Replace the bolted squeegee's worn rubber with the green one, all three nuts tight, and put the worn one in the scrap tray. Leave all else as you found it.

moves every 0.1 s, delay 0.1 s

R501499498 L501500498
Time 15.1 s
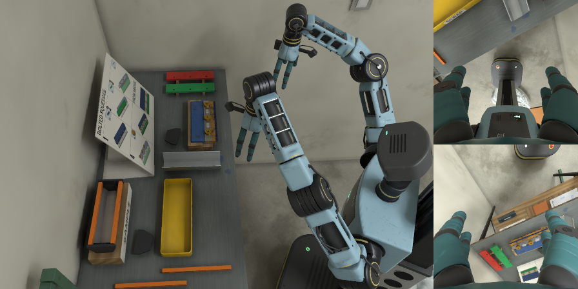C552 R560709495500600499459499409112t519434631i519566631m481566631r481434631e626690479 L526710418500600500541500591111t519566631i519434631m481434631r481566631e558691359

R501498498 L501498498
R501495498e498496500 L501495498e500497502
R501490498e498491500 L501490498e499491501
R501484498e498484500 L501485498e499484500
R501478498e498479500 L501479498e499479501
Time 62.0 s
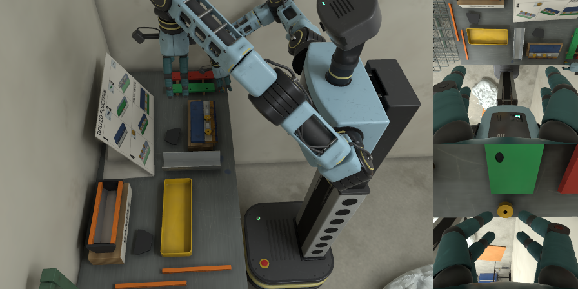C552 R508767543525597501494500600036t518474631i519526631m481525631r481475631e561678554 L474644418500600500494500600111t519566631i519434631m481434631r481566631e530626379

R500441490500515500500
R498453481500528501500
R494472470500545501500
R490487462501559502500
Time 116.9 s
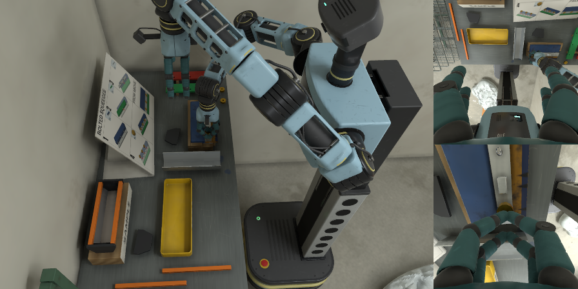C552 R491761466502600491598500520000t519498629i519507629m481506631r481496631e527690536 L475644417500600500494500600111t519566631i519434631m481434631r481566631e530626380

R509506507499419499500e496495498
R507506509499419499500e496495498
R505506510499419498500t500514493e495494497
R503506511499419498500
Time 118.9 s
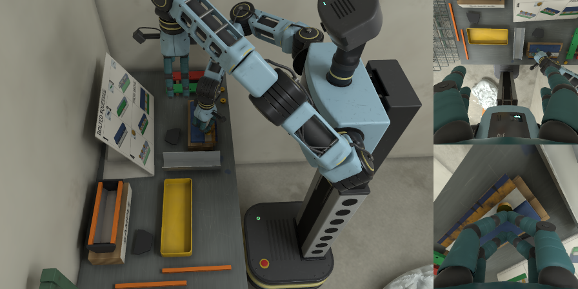C552 R486761473491599505439499420000t519498630i519507629m481506631r481496631e523681535 L475644418500600500494500600111t519566631i519434631m481434631r481566631e530626380

R505501502501524500500
R508496504501550500500
R511495504501570500500
R513496503501577500500
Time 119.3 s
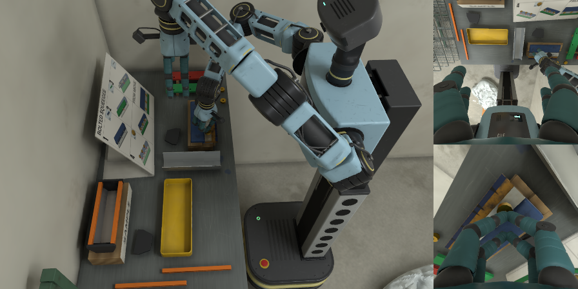C552 R487760474494600508418500443000t519498630i519508630m481506631r481496631e524682535 L474645418500600500494500600111t519566631i519434631m481434631r481566631e530626380

R514497501501578500500e499505498
R514499499500579500500e500504499
R512499496500579501500e500504499
R511500494500580501500e501504500
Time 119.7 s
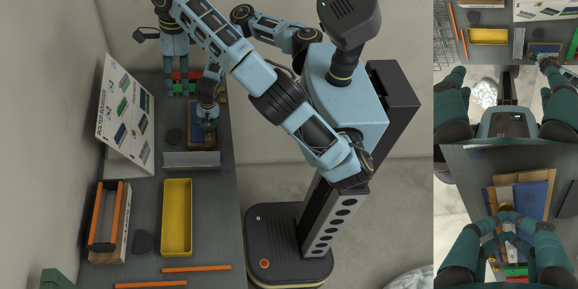C552 R491759475503599510404500527000t519498630i519508630m481506631r481496631e524684535 L474644418500600500494500600111t519566631i519434631m481434631r481566631e530626380

R509500492500580500500
R507500490500580500500
R505499489500579500500
R504500488500579500500
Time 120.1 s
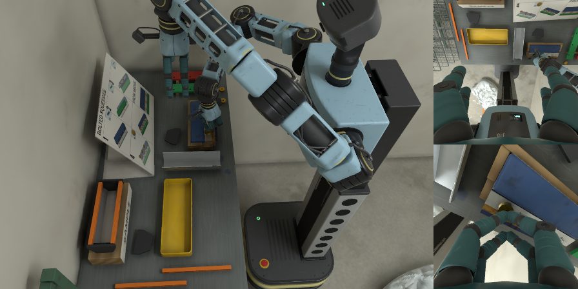C552 R494760472510599504462500592000t519498630i519508630m481506631r481496631e525686535 L474644418500600500494500600111t519566631i519434631m481434631r481566631e530626380

R501499488500579500500
R498500488500579500500
R495500489500579500500e502503501
R494500490500579500500
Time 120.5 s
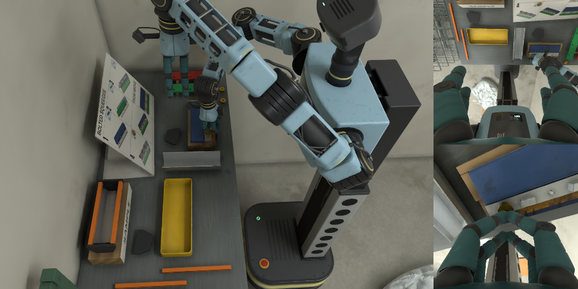C552 R494759468509599495548500588000t519498630i519508630m481506631r481496631e526688536 L474644418500600500494500600111t519566631i519434631m481434631r481566631e530626380

R492499492500580501500
R491499494500580501500
R490499497500580500500
R490500500500579500500
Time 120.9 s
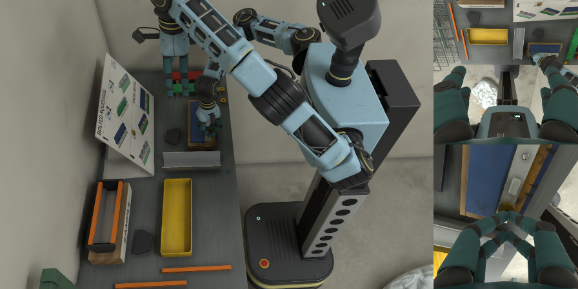C552 R491759466501599490599500517000t519498630i519508630m481506631r481496631e527689537 L474644418500600500494500600111t519566631i519434631m481434631r481566631e530626380

R490500503500579500500e501504500
R491500505500579501500e501503500
R492499507500579501500
R494499508500579501500
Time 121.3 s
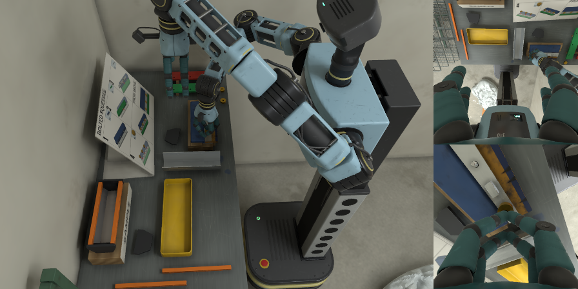C552 R487760467493599492575500433000t519498630i519508630m481506631r481496631e528690537 L474644418500600500494500600111t519566631i519434631m481434631r481566631e530626380

R497499509500579501500
R499500510500576501500
R500505507500555501500
R501509503500527500500
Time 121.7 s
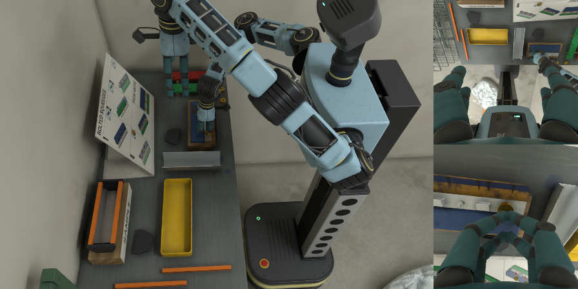C552 R485760471489599500497500400000t519498630i519508630m481506631r481496631e528693536 L474644418500600500494500600111t519566631i519434631m481434631r481566631e530626380

R501509497500486500500e498499499
R502507492500454500500
R503507489500432500500
R506507489500423500500
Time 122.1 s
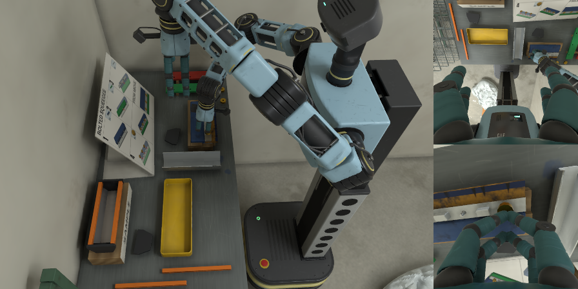C552 R485760470490599499510500401000t519498630i519508630m481506631r481496631e528692536 L475644418500600500494500600111t519566631i519434631m481434631r481566631e530626380

R508507490500420500500
R510506491500419500500e498495500
R512506494500419500500e497494499
R513506496500419500500e497494499
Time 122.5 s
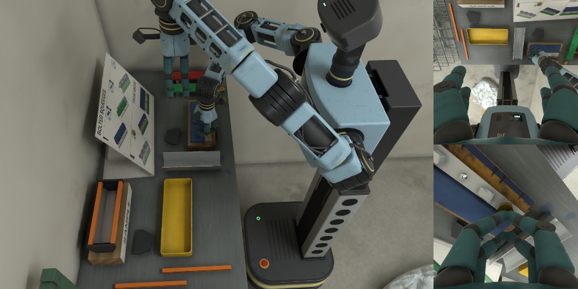C552 R487760467495600492584500445000t519498630i519508630m481506631r481496631e527690536 L475644417500600500494500600111t519566631i519434631m481434631r481566631e530626380

R513506499499419500500e498497499
R513506501499419500500e498497499
R512506504498419499500e498498499
R511506506499419499500e497496499
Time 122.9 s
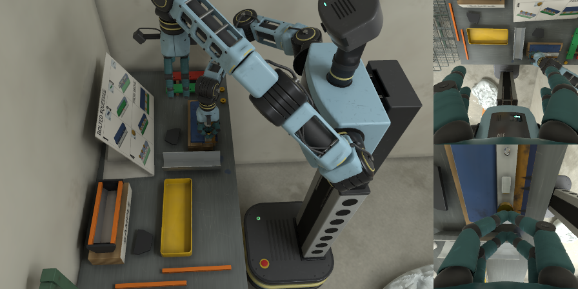C552 R492760466503600491595500532000t519498630i519508630m481506631r481496631e526688536 L475644417500600500494500600111t519566631i519434631m481434631r481566631e530626380

R508506508499420499500e496495498
R507506510499420499500
R504506511499419498500
R502506512499419498500
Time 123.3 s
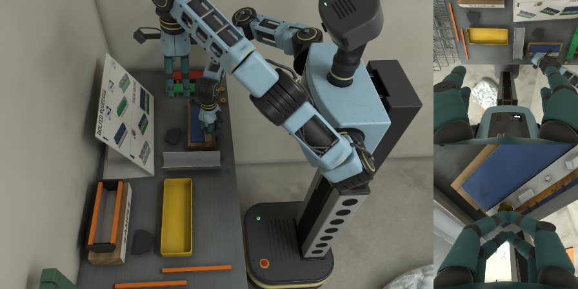C552 R494760469508600497535499594000t519498630i519508630m481506631r481496631e525686535 L475644417500600500494500600111t519566631i519434631m481434631r481566631e530626380

R499506511499419498500
R496506511500419498500
R494506509500419498500
R492506507501419498500e495494497
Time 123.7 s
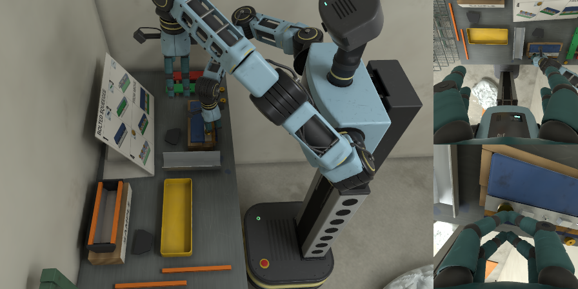C552 R494760473507600505448499586000t519498630i519508630m481506631r481496631e524685535 L475644418500600500494500600111t519566631i519434631m481434631r481566631e530627380

R490506505501419498500e495493497
R489506502501419498500e495492497
R489506500501419499500
R489506497501419499500
